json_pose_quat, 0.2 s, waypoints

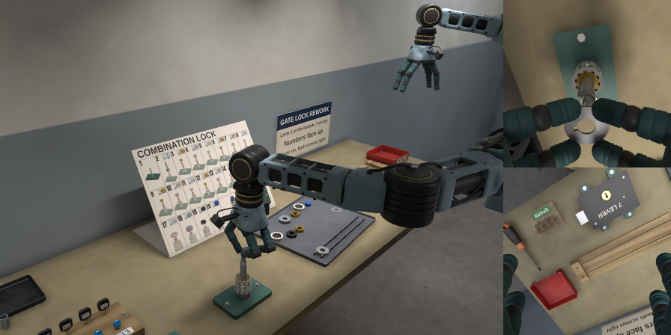R 471 -198 379, 0 0 -100, 45 90 0, 112, tips 19 -66 131, 19 66 131, -19 66 131, -19 -66 131. L 417 613 117, 0 0 -100, 99 -16 0, 6, tips 18 11 108, 19 -12 109, -19 -12 109, -19 12 109. Base. Camera -143 1153 660, 66 -64 -39, -69 -72 2
{"right": {"position": [0.471, -0.198, 0.379], "rotation": [0.001, -0.229, -0.974, 0.002], "gripper": 0.112, "thumb": [0.019, -0.066, 0.131], "index": [0.019, 0.066, 0.131], "middle": [-0.019, 0.066, 0.131], "ring": [-0.019, -0.066, 0.131]}, "left": {"position": [0.417, 0.613, 0.117], "rotation": [0.000, -0.763, -0.646, -0.001], "gripper": 0.006, "thumb": [0.018, 0.011, 0.108], "index": [0.019, -0.012, 0.109], "middle": [-0.019, -0.012, 0.109], "ring": [-0.019, 0.012, 0.109]}, "base": [0.000, 0.000, 0.000]}

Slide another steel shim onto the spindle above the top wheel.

{"right": {"rotation": [0.001, -0.229, -0.974, 0.001]}, "left": {"position": [0.418, 0.615, 0.116], "gripper": 0.000, "thumb": [0.018, 0.007, 0.106], "index": [0.019, -0.006, 0.105], "middle": [-0.019, -0.006, 0.105], "ring": [-0.019, 0.005, 0.105]}}
